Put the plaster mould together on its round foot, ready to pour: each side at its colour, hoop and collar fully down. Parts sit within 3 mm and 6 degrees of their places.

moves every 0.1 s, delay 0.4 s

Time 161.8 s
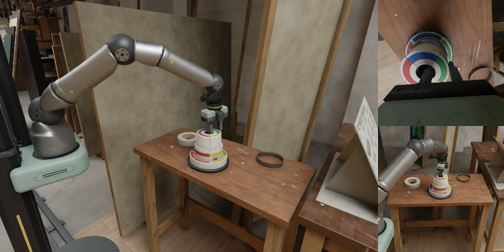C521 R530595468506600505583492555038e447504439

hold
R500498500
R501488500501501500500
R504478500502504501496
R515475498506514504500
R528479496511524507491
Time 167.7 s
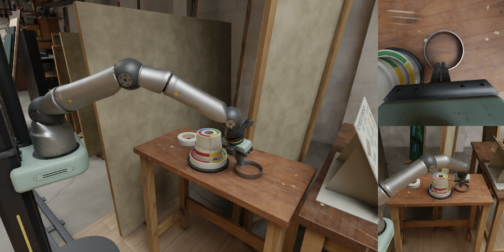C521 R553613440520595524578499438002e456525425

R496501503488472502500
R498506503490477501500
R498509501494485500500
R499513500497492500500
R499509500
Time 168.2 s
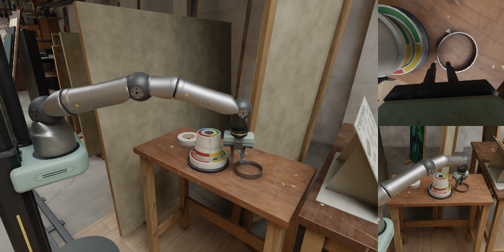C521 R550612442501600509599500489025e461535435

hold
hold
hold
hold
R500506500
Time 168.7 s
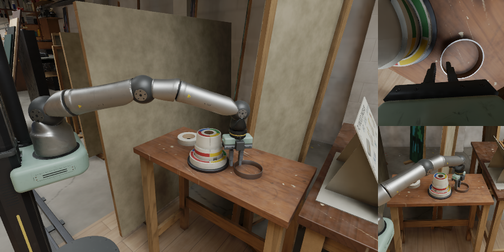C521 R549617443500600501600500510025e461536437

R500511500499500500500
R501512500
R501509500
R500506500
hold
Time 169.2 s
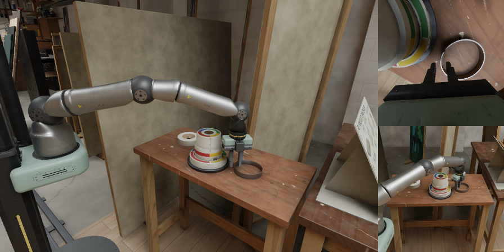C521 R549619442500600500600500510025e461538437

R500500500
R500500500500500500475
hold
hold
hold
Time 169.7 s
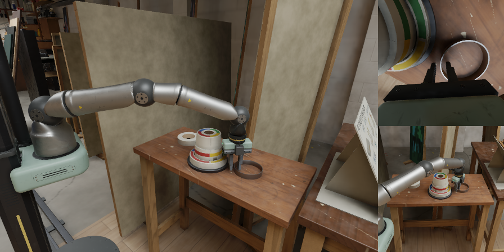C521 R549622442500600500600500510025e462539437

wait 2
R500489500
R500476500
R500461500
R500450500
R496444502e492472496
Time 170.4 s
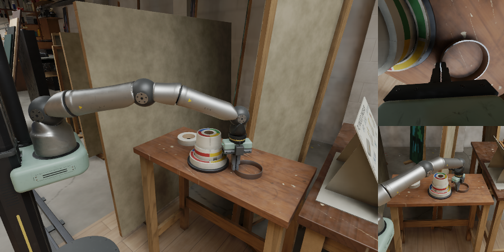C521 R549620442500600500600500510003e462539437

R490444505e489465497
R480449510
R469456516
R460467519
R454478522
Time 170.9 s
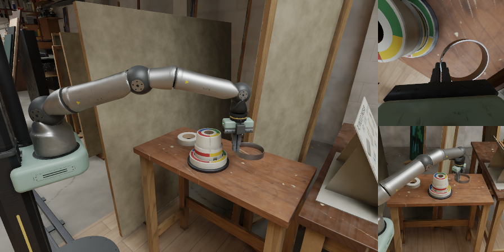C521 R546591444500600500600500510003e457524437

R450486524
R450490525
R456496522e470470503
R466503517
R481510509
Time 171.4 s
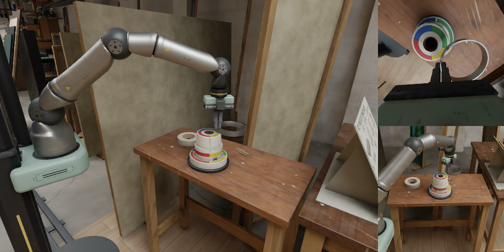C521 R525578454500600499600500510003e439494438

R492513505
R499509501
R500503500
hold
hold
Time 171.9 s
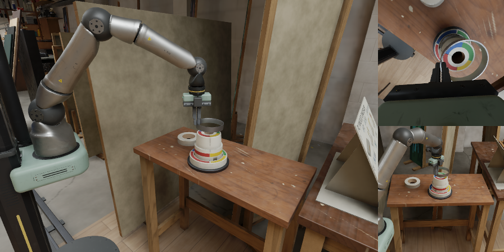C521 R509581462500600500600500510003e429485440

R500503500500500498500
R500507500500500497500
R500508500500500497500
R500507500
R500507500
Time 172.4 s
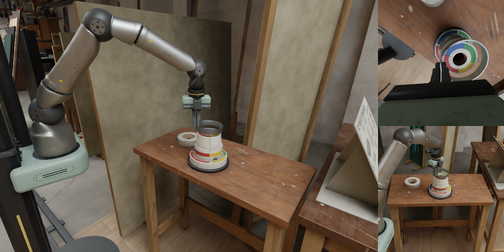C521 R509582462501600500600499510003e430485440

R500507500
R500507500
R500506500
hold
hold
